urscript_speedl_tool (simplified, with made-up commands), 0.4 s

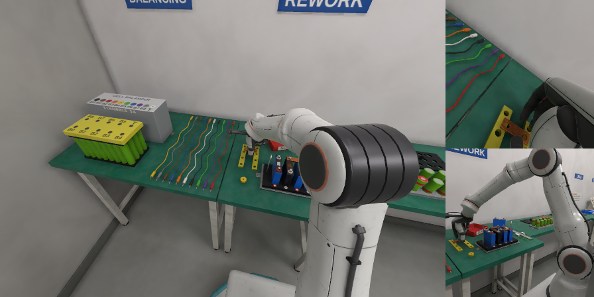R 150 612 668, 2 100 7, 26 -7 96, 17, tips 24 39 155, 24 94 157, 9 62 105, -14 57 94, -31 55 84. Base. Camera 626, 0 67 74, 100 0 0

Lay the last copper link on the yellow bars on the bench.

speedl(in_tool([-0.106, -0.049, -0.155, 0.05, -0.01, 0.00]), a=5)
rq_move(223)
set_thumb([0.000, 0.000, 0.000])
set_index([0.000, 0.000, 0.000])
set_middle([0.000, 0.000, 0.000])
set_ring([0.000, 0.000, 0.000])
set_little([0.000, 0.000, 0.000])
set_base([0.000, 0.000, 0.000])
